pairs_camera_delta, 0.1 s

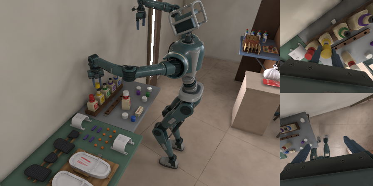R 9 -599 1738, -1 81 58, 42 -52 74, 110. L -317 -63 1442, -1 81 59, 93 -21 30, 32. Base. Camera 985, 1 -81 -58

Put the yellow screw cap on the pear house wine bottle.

R: position x=+0 y=+0 z=+0 | L: position x=+0 y=+2 z=+1 rotation rx=+0.1 ry=+0.1 rz=+0.1 grip=-32 | base forward=+0 left=+0 turn_left=+0.0
